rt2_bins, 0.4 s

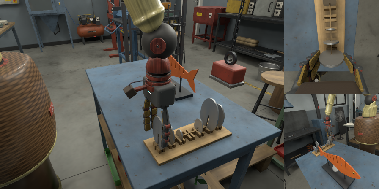R 528 -220 82, 0 1 -100, 15 -99 -1, 73. Base. Camera 375 -613 459, 23 84 -50, 96 -29 -3

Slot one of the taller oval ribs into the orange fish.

0 132 137 179 128 128 140 137 128 128 128
